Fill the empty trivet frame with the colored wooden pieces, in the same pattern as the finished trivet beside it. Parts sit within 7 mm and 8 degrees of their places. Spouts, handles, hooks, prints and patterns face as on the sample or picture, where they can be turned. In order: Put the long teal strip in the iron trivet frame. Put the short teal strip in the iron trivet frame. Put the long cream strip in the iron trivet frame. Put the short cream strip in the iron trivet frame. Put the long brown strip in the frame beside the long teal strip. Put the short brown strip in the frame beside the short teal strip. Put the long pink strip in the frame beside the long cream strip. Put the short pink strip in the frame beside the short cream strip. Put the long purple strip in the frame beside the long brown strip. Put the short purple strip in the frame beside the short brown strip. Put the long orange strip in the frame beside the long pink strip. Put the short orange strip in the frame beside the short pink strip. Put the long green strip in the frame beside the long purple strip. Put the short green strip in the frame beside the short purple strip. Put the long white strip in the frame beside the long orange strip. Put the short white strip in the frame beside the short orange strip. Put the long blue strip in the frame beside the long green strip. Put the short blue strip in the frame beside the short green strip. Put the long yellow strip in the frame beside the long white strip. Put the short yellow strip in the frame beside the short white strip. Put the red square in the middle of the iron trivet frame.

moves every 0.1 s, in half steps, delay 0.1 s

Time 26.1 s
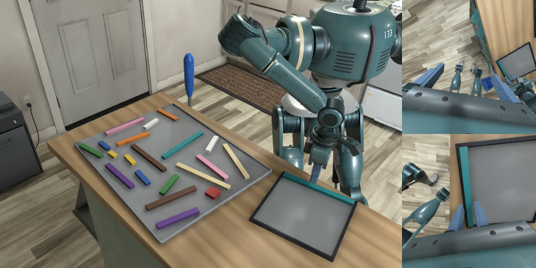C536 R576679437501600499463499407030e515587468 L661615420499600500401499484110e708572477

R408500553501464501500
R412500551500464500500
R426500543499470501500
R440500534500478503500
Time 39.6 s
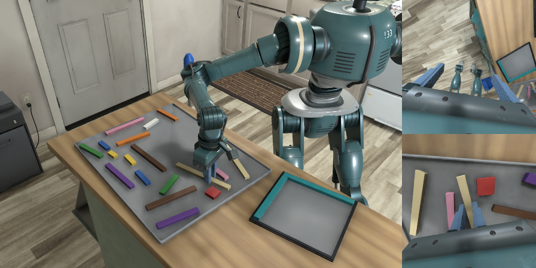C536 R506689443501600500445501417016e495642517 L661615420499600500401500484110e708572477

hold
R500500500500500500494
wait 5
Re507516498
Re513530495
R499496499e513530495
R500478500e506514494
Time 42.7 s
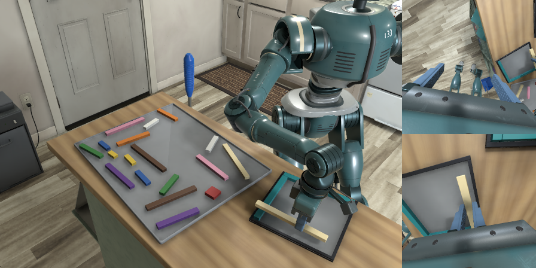C536 R564682392495600505444501417016e532639454 L661615419500600500401500484110e708572477

hold
hold
hold
hold
hold
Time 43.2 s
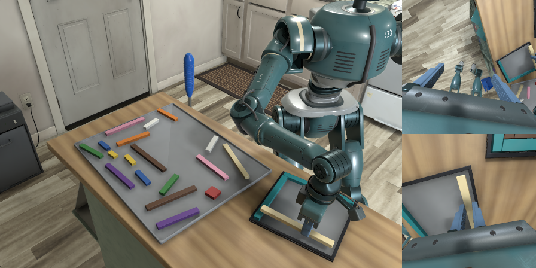C536 R565682390495600504444501417016e532639454 L661615420499600500401500484110e708572477

hold
R498518496
R500534492500500503500
R503528491
R504510493499500499500
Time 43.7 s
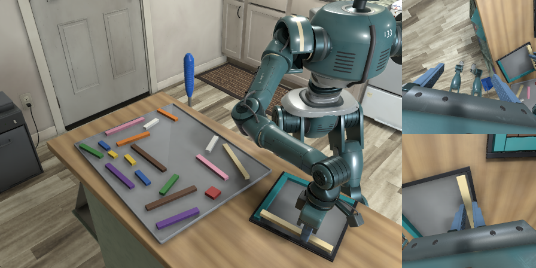C536 R565687389494600505444500417016e534640453 L661615419500600500401500484110e708572477

R504504496494500492500
R501506499493500487500
R497506497494500492500
R496504496
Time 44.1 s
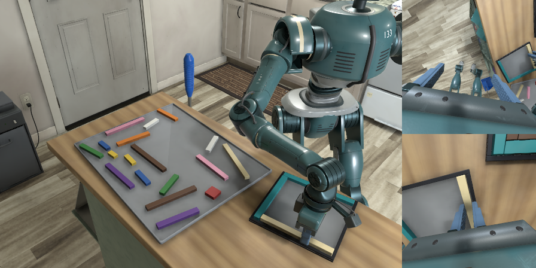C536 R565688389500600500444500417016e532641455 L661615420500600500401500484110e708572477

R494502497
R496500499500500500510
R496500499500500500508
hold
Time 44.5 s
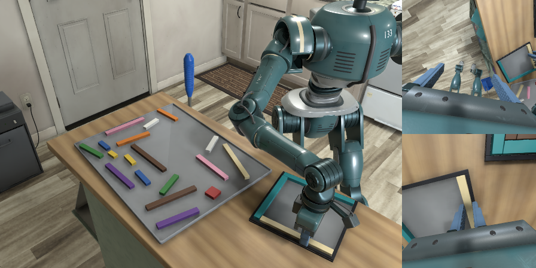C536 R565689388500600501444501417025e531641455 L661615420499600500401500484110e708572477

hold
hold
hold
R500484500
R499468504500500500506
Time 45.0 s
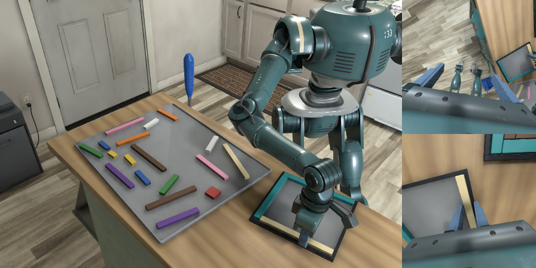C536 R565688388500600501444501417024e531641455 L661615419500600500401500484110e708572477

R489462523500506500500
R476468549500512500500
R462476574500518500500
R453480593500522500500
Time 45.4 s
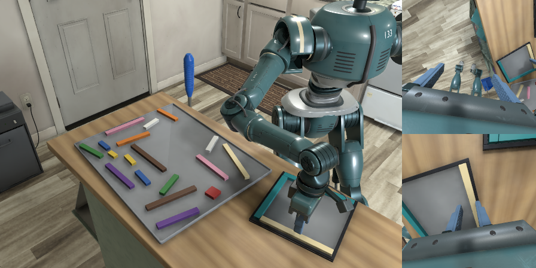C536 R560681397500600500438500422030e522640461 L661615419499600500401500484110e708572477

R447488602501524501500
R449496603503526500500
R449502603501526499500
R449502603501526499500
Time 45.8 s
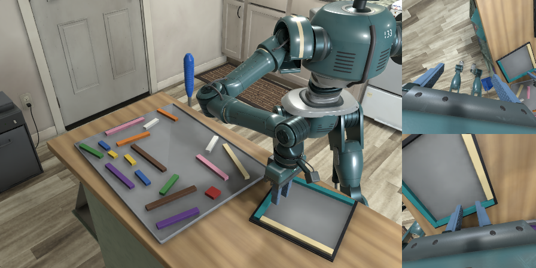C536 R549679419500600500425500434030e504636479 L661615419499600500401499484110e708572477

R449500603503526500500
R449500603503524500500
R449502603503524500500
R450504602501526499500
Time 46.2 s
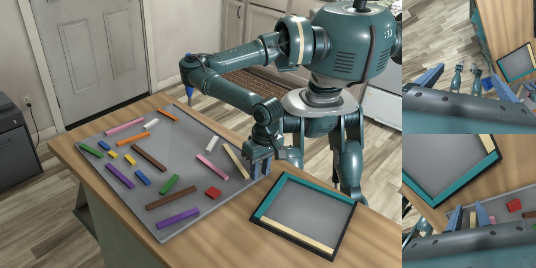C536 R538679441500600500414500449030e492618500 L661615419499600500401500484110e708572477

R454512594501524499500
R459520583501520499500
R470520560500514500500
R480512539500510500500
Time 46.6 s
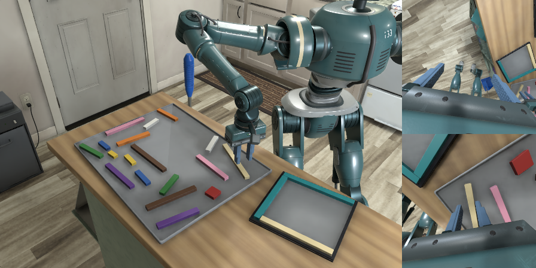C536 R530682458500600500407500463030e492595514 L661615420499600500401500484110e708572477

R489506520
hold
R500500500501500501500
hold
